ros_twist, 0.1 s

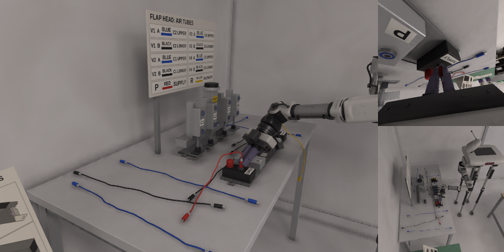R 635 373 916, 34 60 -72, -87 49 0, 11. Base. Camera 342 1201 1300, 51 -81 -28, -85 -53 1

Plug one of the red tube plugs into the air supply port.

twist: {linear: {x: 0.000, y: 0.000, z: 0.000}, angular: {x: 0.00, y: 0.00, z: 0.00}}
gripper: {position: 0.000}
cmd_vel: {linear: {x: 0.000, y: 0.000}, angular: {z: 0.00}}
